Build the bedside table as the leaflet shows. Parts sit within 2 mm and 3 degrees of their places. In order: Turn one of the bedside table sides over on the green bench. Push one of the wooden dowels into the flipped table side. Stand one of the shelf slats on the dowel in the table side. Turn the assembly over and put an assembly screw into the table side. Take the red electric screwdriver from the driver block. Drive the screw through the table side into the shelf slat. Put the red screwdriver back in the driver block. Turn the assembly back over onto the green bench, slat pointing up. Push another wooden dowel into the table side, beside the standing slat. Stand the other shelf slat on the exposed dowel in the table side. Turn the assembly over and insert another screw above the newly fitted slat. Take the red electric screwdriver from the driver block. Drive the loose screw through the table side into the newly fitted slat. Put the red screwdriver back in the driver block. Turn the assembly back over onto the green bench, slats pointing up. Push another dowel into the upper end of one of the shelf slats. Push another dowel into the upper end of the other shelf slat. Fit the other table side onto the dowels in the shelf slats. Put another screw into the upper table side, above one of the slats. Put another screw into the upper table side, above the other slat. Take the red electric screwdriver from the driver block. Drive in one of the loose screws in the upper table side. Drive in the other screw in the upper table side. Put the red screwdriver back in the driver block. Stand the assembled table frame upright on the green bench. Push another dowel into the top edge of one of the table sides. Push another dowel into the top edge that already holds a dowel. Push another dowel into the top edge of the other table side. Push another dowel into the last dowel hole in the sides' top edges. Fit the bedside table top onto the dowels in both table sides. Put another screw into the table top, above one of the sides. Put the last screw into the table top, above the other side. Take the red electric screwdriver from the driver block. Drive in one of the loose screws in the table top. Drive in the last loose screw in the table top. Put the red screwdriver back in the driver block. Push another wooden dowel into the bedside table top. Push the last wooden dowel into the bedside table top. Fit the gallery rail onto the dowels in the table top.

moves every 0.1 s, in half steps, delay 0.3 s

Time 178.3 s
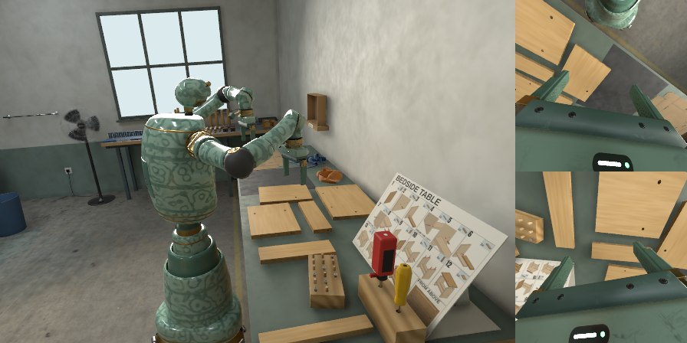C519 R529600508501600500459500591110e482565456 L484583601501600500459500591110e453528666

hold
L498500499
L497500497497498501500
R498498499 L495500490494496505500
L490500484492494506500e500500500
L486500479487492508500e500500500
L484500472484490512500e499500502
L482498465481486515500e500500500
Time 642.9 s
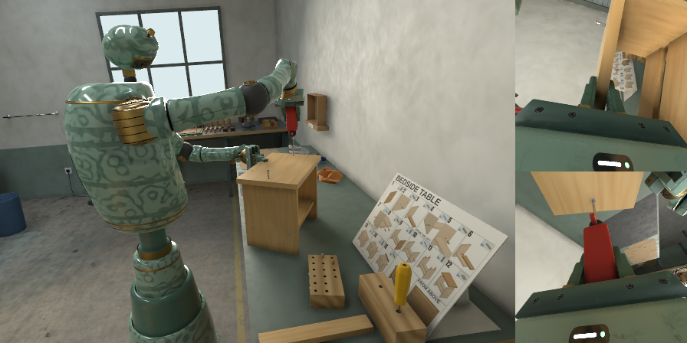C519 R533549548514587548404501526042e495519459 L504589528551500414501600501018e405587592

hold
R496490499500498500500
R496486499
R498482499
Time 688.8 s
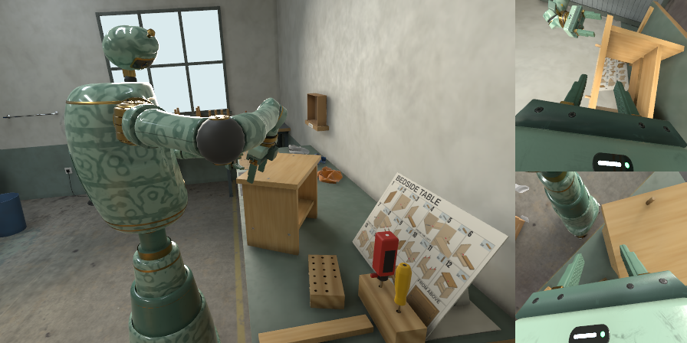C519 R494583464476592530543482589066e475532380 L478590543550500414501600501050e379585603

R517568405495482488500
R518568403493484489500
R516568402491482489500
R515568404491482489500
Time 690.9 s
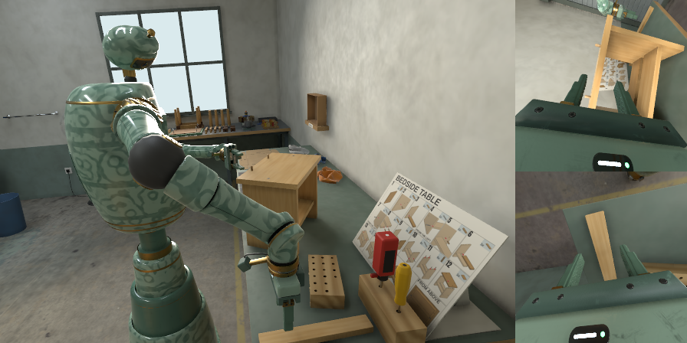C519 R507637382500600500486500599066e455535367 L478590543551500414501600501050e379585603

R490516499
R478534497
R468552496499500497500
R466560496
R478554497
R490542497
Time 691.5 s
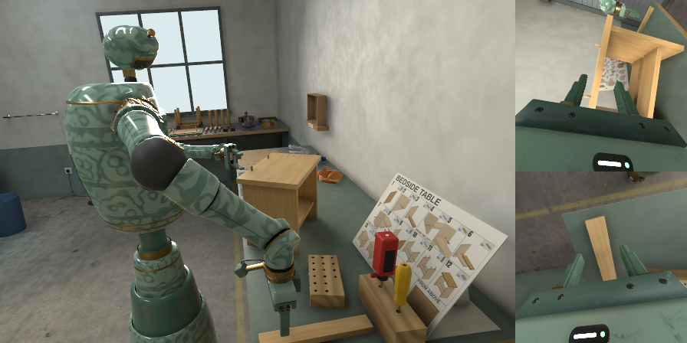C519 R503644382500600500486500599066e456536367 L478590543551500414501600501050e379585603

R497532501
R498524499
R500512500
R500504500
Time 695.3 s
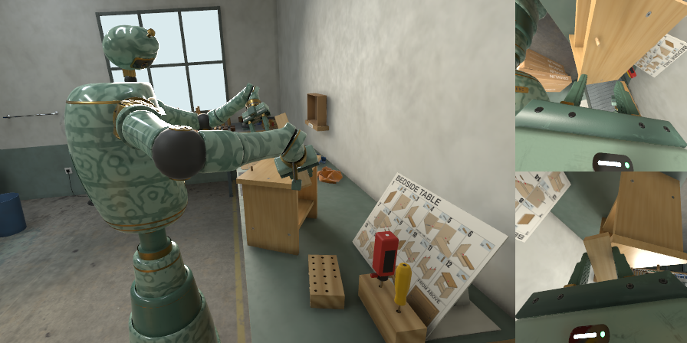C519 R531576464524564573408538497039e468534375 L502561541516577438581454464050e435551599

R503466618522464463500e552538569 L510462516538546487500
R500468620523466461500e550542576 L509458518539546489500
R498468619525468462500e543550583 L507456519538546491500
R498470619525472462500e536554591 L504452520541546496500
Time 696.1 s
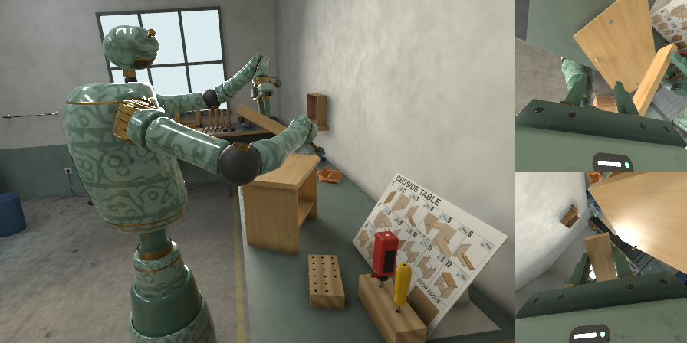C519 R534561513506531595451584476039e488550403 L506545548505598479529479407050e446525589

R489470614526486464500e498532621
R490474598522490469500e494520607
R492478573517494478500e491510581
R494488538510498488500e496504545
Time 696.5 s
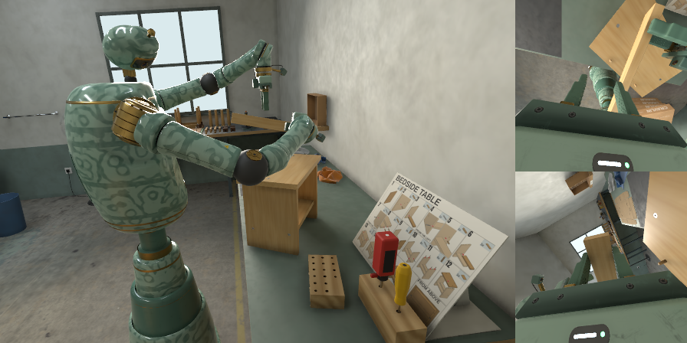C519 R532554539496512599482598487039e491560428 L506537551500600499509499400050e447510583

R499496510
hold
hold
R498500499
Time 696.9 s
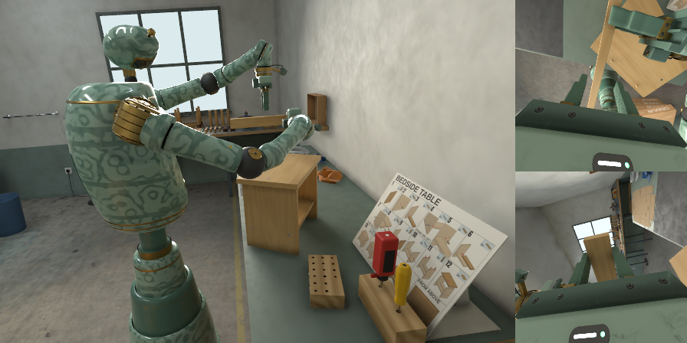C519 R531550555491501600501600499039e490562446 L506538552500600500509500400050e447510583

hold
hold
hold
hold
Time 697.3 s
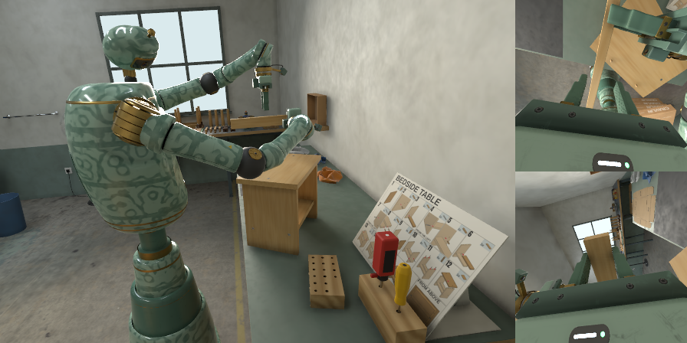C519 R531550555491501600501600499039e490562445 L506537551500600500509500400050e447510583

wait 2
L499516504e498506508
L500536508e495518517
L501546511e497526518
L500546508
L499544504
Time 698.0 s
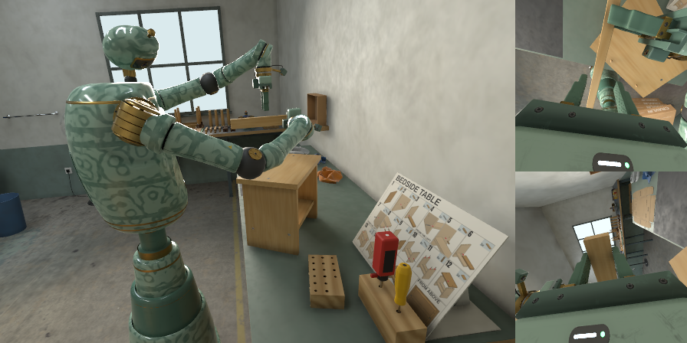C519 R531550555491501600500600499039e490562445 L506540552500600500509500400050e447512585

L498538499
L498532499499500497500
L498524499
L498512499500500500500
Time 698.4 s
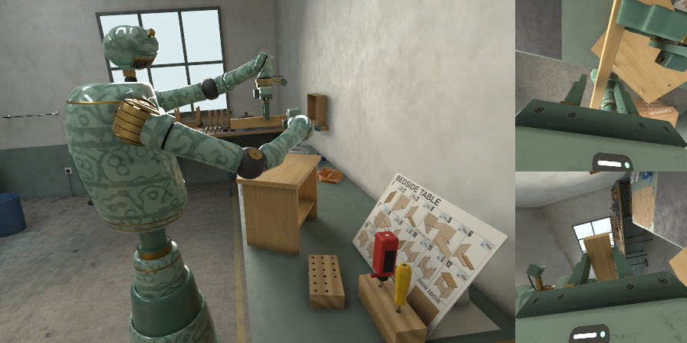C519 R531550555491501600500600499039e490562445 L506550554500600500509500400050e447518587

L498504499
hold
L498498499500500500460
L498498499500500500460
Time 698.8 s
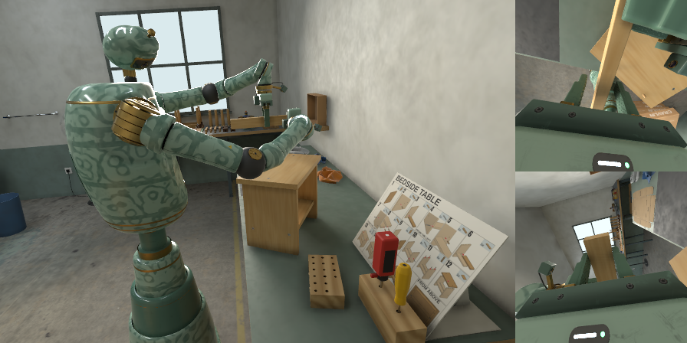C519 R531550555491501600500600499039e490562445 L506554554501600499509499400050e446521588

L498498499500500500460
L498500499500500500483
hold
hold
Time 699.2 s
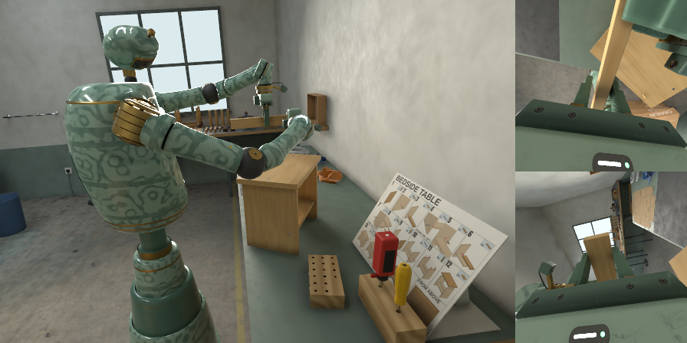C519 R531550555491501600500600499039e490562445 L506554554501600499509499400017e446521588

R498498499502500501523
hold
hold
hold
hold
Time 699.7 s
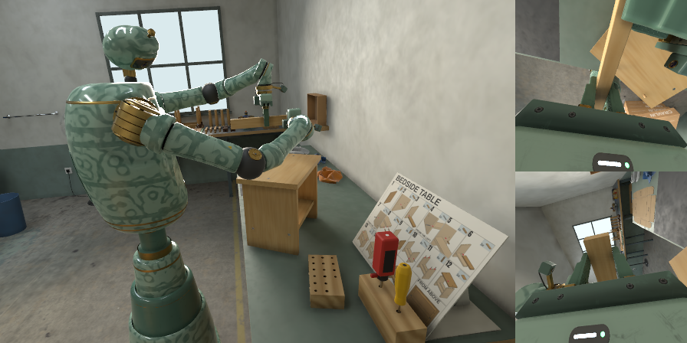C519 R531550555491500600500600500062e490562446 L506555553501600500509499400017e446521588

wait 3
R501500490
R503498471
R503498451
R506500435
R517498426500502500500e493514450
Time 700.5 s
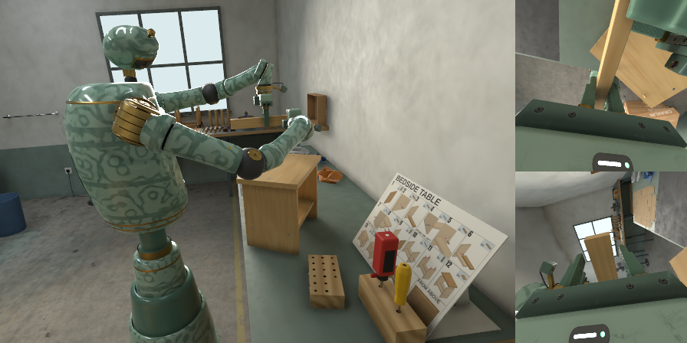C519 R531550554491500600500600500062e490563443 L506555554500600499509499400017e446521588

R538498420500510500500
R553498418500514500500 L498502493500494500500
R557498417500516500500 L495512477500480500500
R560500416500520500500 L489522461502466501500
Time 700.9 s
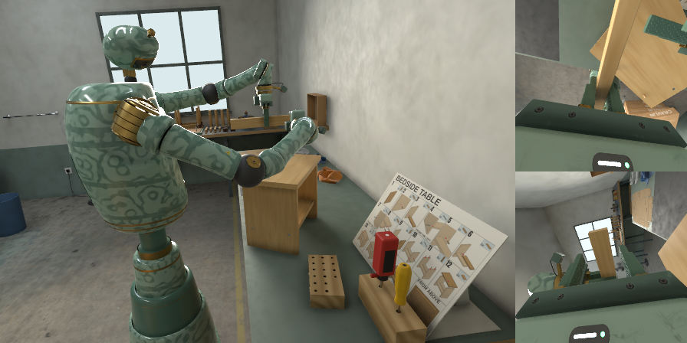C519 R534550539494500600500600500062e489566432 L506555553501600499509499400017e446521588

R560500416500520500500 L484528449501454503500
R554498422500518500500e495492456 L484532445501448503500
R542498438500516500500e495492463 L484532445499448502500
R528498458500512500500 L484532445500448500500
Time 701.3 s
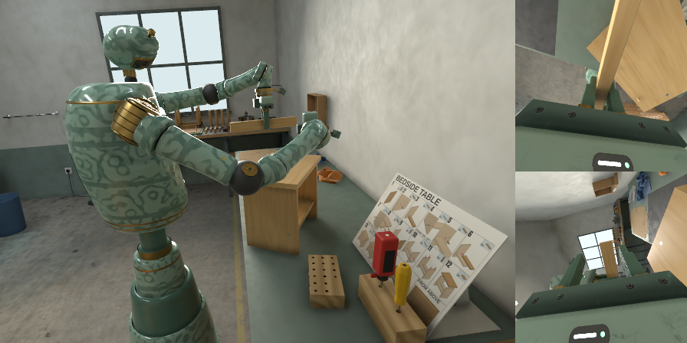C519 R547550521507500600500600500062e487566422 L505559548500600500528500404017e447521587

L481534446500448500500
R501498496 L480534443500448500500
L482532444500448500500
L484528449500452500500
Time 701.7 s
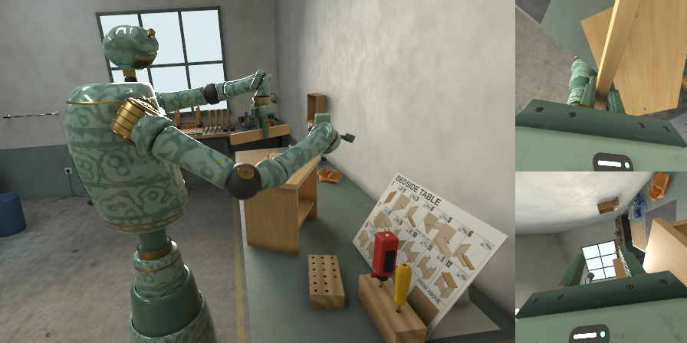C519 R555550509517500599500600500062e486565416 L502566535500600500563500423017e449521583

L485524460500460500500
L489516474500474500500
L495506490
L499498497498498499500
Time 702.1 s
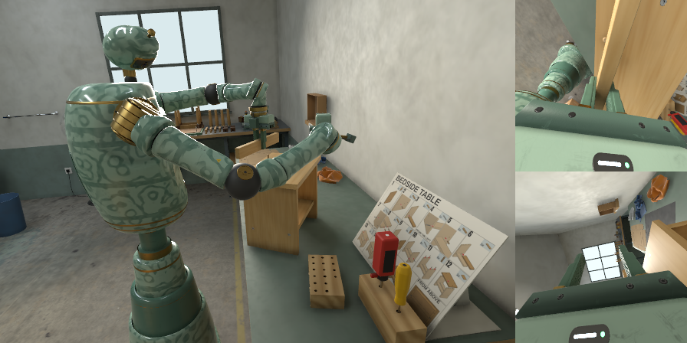C519 R556550509517500599500600500062e486565416 L498573524500600501587500451017e451521578

L498498499
hold
hold
hold
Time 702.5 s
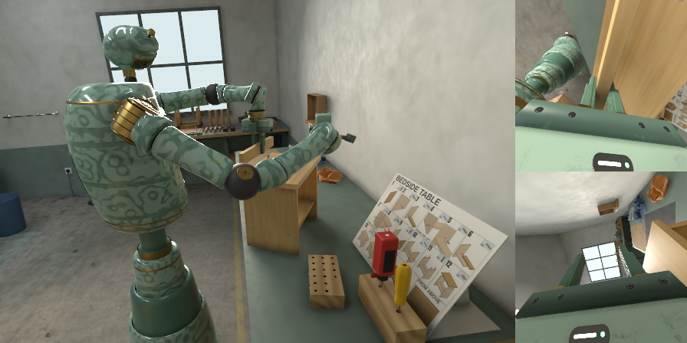C519 R556550509517500599500600500062e486565416 L498575522500600500591500459017e452521577

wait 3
L501508503502500501500
L503518505
L502526507501500503500
L504526508
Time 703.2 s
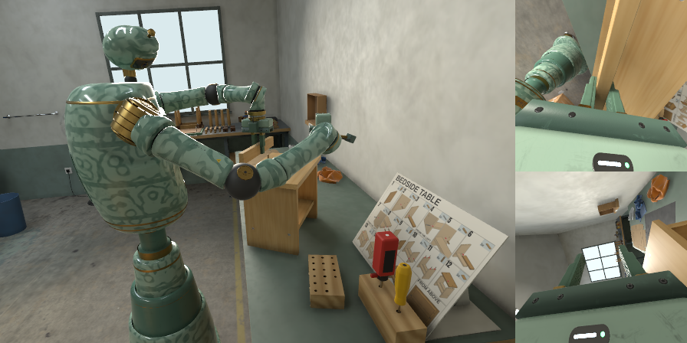C519 R555550509517500599500600500062e486565416 L498576522500600500591500458017e452522577

L501522504
L499516502
L498512499
L498510499
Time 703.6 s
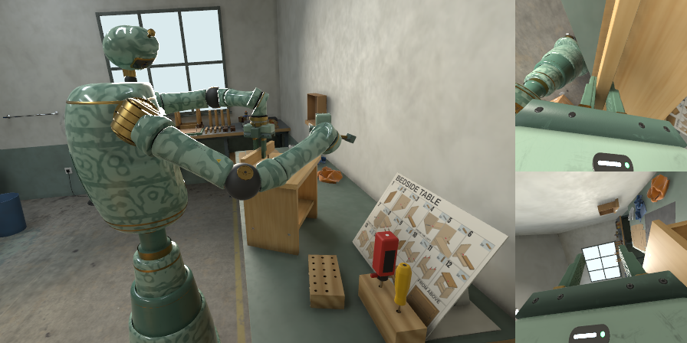C519 R556550509517500599500600500062e486565416 L498582523499600501591502458017e452525577

L498512499501500503500
hold
hold
L498506499
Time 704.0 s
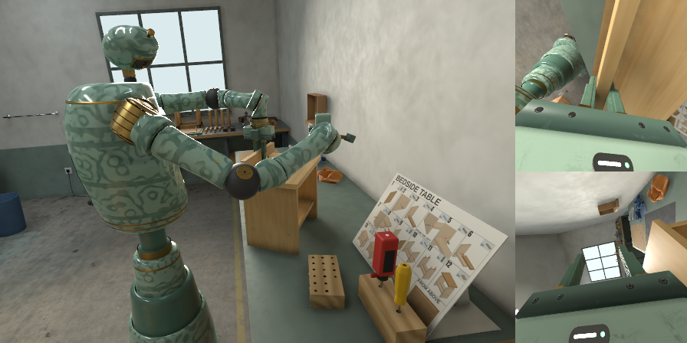C519 R555549509517500599500600500062e486565416 L498582523499600501591501458017e452526577

L498498499
L498492499
L498486499
L498486499
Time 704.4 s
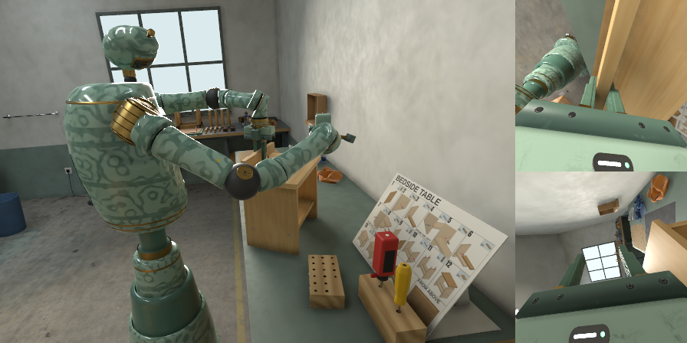C519 R556550509517500599500600500062e486565416 L498582523498600502591502458017e452525576

hold
hold
hold
hold
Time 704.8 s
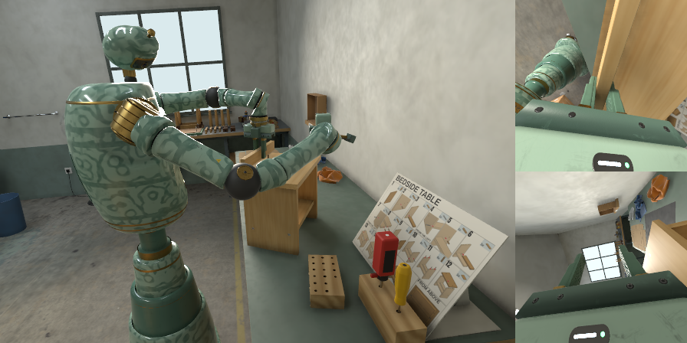C519 R555549509517500599500600500062e486565416 L498580523498600502591502458017e452524576

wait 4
L499506502498498499500
L499514502499498497500
L499516502
L500514500
hold
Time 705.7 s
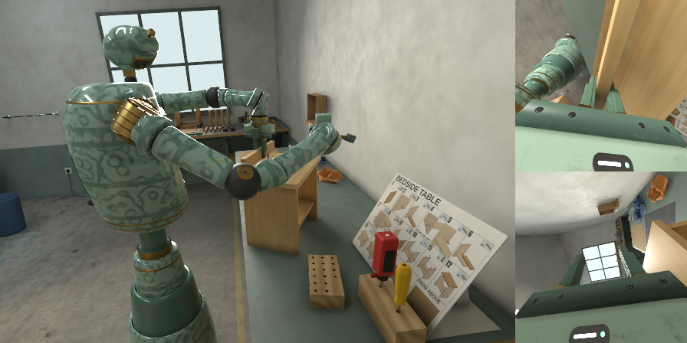C519 R555550509517500599500600500062e486565416 L499581523498600501591502459017e452525577

L499514502
hold
hold
L498506499
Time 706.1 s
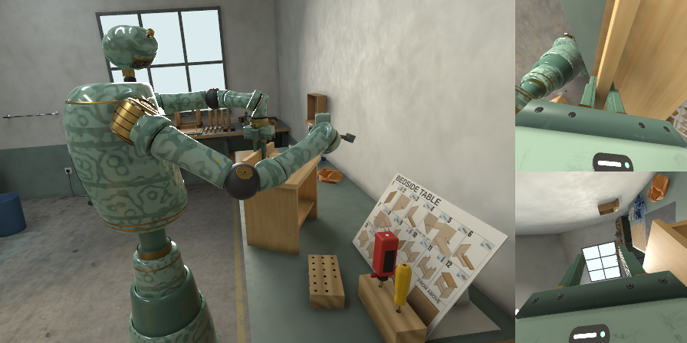C519 R555549509517500599500600500062e486565416 L499582523500600501591501459017e452526577

L498500499
L498492499
L498488499
L498488499
hold
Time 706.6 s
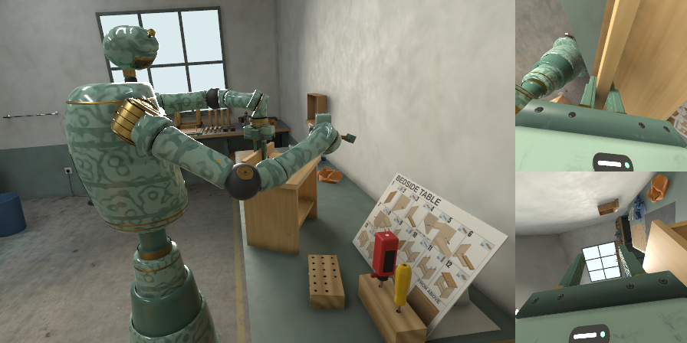C519 R556550509517500599500600500062e486565416 L499582523499600501591501459017e452525577

hold
hold
hold
hold
hold
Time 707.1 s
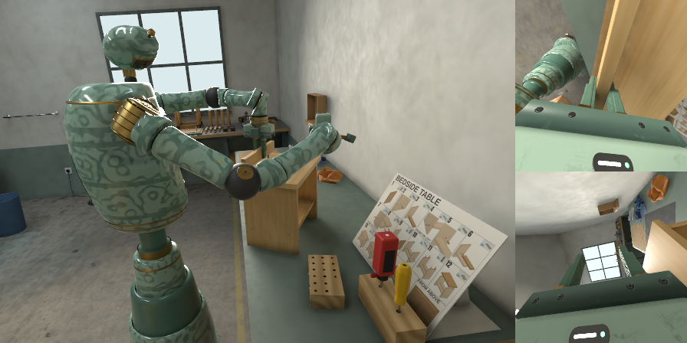C519 R556550509517500599500600500062e486565416 L499581523499600501591501459017e452525577

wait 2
L498506499499502502500
L498512499
L500514500
L500514500
hold
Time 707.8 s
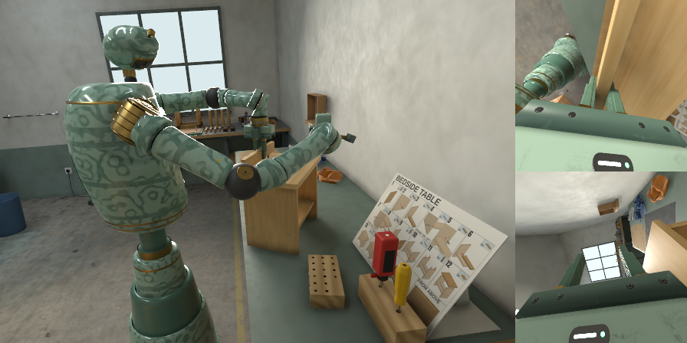C519 R555550509517500599500600500062e486565416 L498582523498600501591502458017e452526577

hold
hold
hold
L499506502
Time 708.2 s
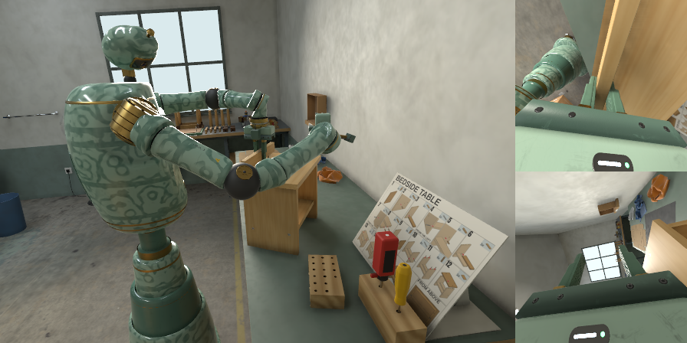C519 R555549509517500599500600500062e486565416 L498582523499600501591501458017e452526577

L499500502
L499492502
L499488502
L498488499
hold
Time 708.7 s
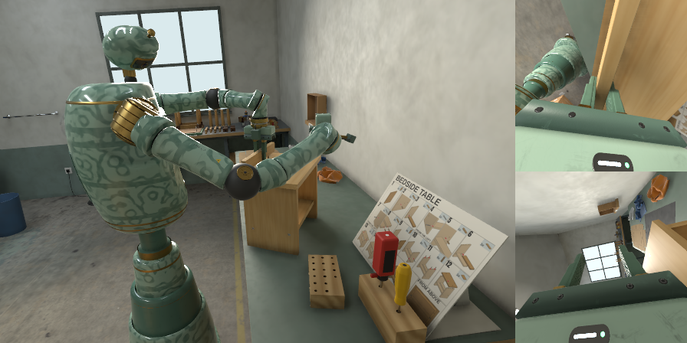C519 R556550509517500599500600500062e486565416 L499582523498600501591502458017e452525577

hold
hold
hold
hold
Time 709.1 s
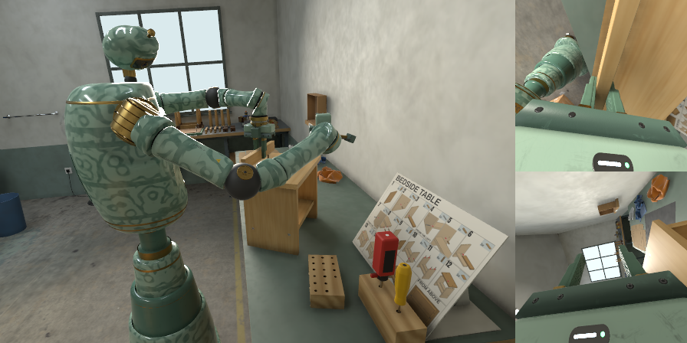C519 R556550509517500599500600500062e486565416 L499581523498600501591502458017e452525577

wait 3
L498506499
L496512499
L497514497
L498514499
hold
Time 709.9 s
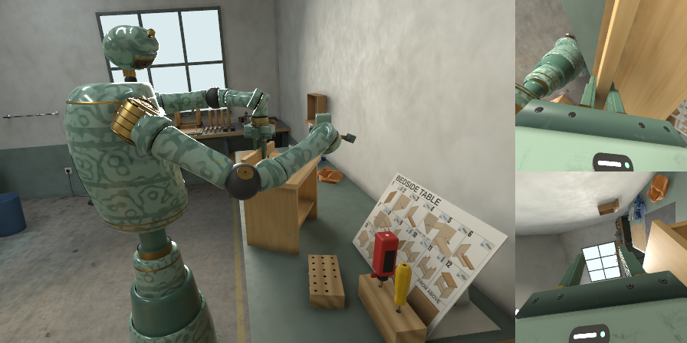C519 R555550509517500599500600500062e486565416 L498582523498600501591502458017e452526577

L498514499500500500500
hold
hold
L498506499
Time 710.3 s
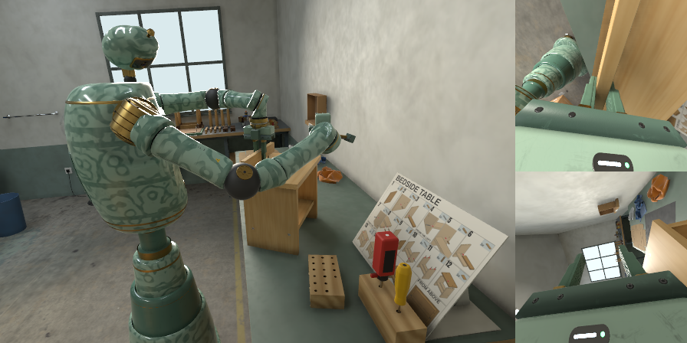C519 R555549509517500599500600500062e486565416 L498582523499600501591501458017e452526577

L498500499
L498494499
L498488499
L498488499
hold
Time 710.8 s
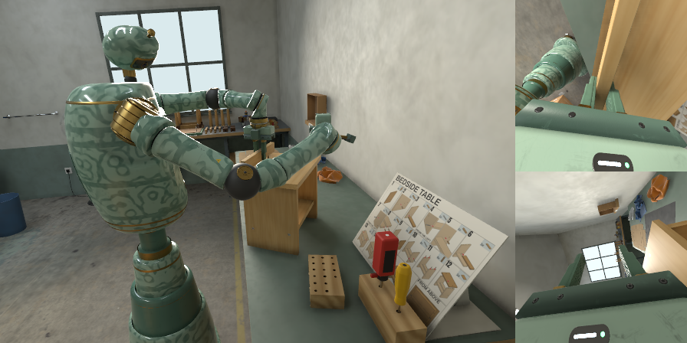C519 R556550509517500599500600500062e486565416 L498582523499600501591502458017e452526577

hold
hold
hold
hold
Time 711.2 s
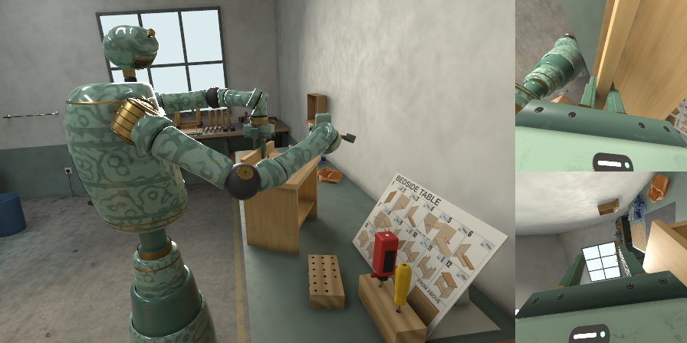C519 R556550509517500599500600500062e486565416 L498581523499600501591502458017e452525577

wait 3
L501498504
L502498507
L502502507
L501508504
L499510502
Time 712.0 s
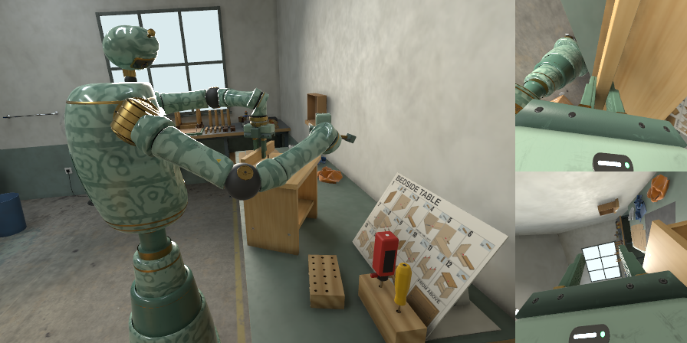C519 R555550509517500599500600500062e486565416 L499581524499600501591502458017e452525577

L500510500
L500508500
L498506499
L500506500
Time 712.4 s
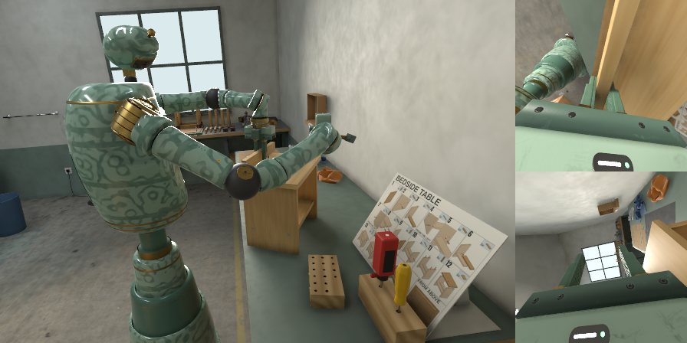C519 R556550509517500599500600500062e486565416 L499583525499600501591502458017e452526578

hold
hold
L500508500
L500514500
